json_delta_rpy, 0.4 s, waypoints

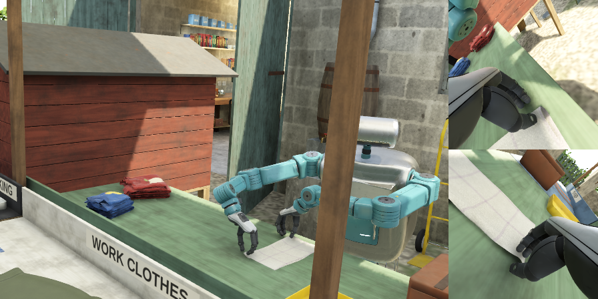R 630 -229 21, 1 5 -100, 13 99 5, 22, tips 15 28 125, 21 66 125, 4 66 125. L 379 -196 20, 0 0 -100, 11 99 0, 22, tips 15 -28 124, 21 -65 125, 4 -65 125. Base. Camera 1959 607 718, -79 -58 -20, -60 80 6

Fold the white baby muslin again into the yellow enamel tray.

{"right": {"position": {"x": -2.5, "y": -10.3, "z": 12.1}, "rotation": {"roll": 0.1, "pitch": 0.0, "yaw": 0.0}, "grip": 0.29, "thumb": {"thumb_x": -0.1, "thumb_y": -3.4, "thumb_z": 0.0}, "index": {"index_x": 0.0, "index_y": 2.0, "index_z": 0.0}, "middle": {"middle_x": 0.0, "middle_y": 2.0, "middle_z": 0.0}}, "left": {"position": {"x": -0.5, "y": -10.6, "z": 13.0}, "grip": 0.29, "thumb": {"thumb_x": 0.0, "thumb_y": 2.0, "thumb_z": 0.0}, "index": {"index_x": 0.1, "index_y": -3.1, "index_z": 0.1}, "middle": {"middle_x": 0.0, "middle_y": -2.0, "middle_z": 0.0}}, "base": {"forward": 0.6, "left": -1.2, "turn_left": 0.0}}
